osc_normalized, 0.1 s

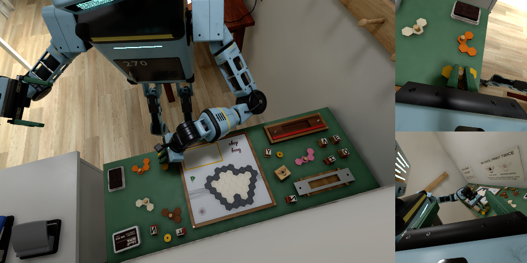R 396 -236 381, 17 98 -7, 91 -18 -38, 110. L 453 45 48, 17 -60 -78, -96 -27 0, 13. Base. Camera 727 242 847, -45 -5 -89, -1 100 -6

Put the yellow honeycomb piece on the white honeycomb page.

[0.000, 0.000, 0.000, 0.000, 0.000, 0.000, -1.00, 0.020, 0.069, 0.050, -0.001, 0.005, 0.133, 0.88, 0.000, 0.000, 0.000]
